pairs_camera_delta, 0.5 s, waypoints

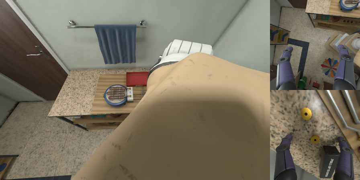R 269 46 908, -2 57 82, -78 -53 35, 126, tips 0 -75 146, 0 74 146. L -363 269 45, -26 22 94, 94 -15 30, 126, tips 0 75 146, 0 -74 147. Base. Head -63 55. Camera 787, 1 -57 -82

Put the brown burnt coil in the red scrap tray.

R: position x=-7 y=-61 z=-91 rotation rx=-0.5 ry=+15.0 rz=+21.8 thumb thumb_x=+0 thumb_y=+0 thumb_z=+0 index index_x=+0 index_y=+0 index_z=+0 | L: position x=+0 y=+0 z=+0 | base forward=+0 left=+0 turn_left=+0.0 | head pan=+0.1 tilt=+0.0
